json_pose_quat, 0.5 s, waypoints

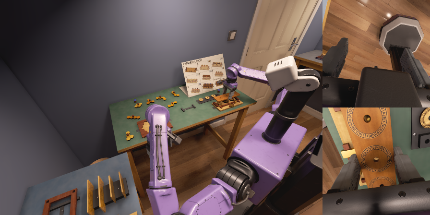R 436 -393 77, 0 0 -100, 94 -33 0, 58. L 350 359 192, 0 0 -100, 0 -100 0, 94. Base. Camera 32 585 748, 62 -48 -63, -65 -75 -7
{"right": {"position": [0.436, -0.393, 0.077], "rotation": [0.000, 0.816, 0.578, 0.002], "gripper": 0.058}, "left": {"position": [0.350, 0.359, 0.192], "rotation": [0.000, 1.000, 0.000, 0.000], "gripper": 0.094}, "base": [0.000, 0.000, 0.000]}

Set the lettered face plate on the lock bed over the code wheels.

{"right": {"position": [0.434, -0.396, 0.068], "rotation": [0.002, 0.816, 0.578, -0.002], "gripper": 0.047}, "left": {"position": [0.350, 0.360, 0.192]}}
